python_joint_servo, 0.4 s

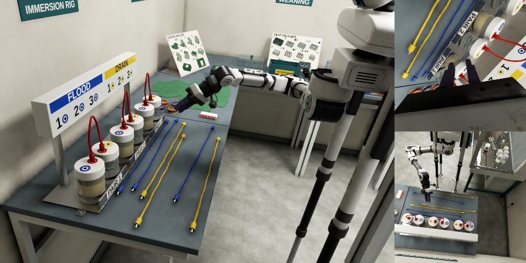R joints 84 80 -84 126 63 -56 78, 761 -92 174, 72 22 -66, 28 78 57, 27. Torso joints 688. Camera 484 960 668, 16 -86 -48, -97 -22 8
arm.servo_j([1.467, 1.392, -1.471, 2.208, 1.100, -0.983, 1.359])
arm.gripper.move(0.027)
torso.move(0.688)

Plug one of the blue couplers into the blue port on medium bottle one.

arm.servo_j([1.269, 1.237, -1.454, 2.187, 1.144, -1.075, 1.896])
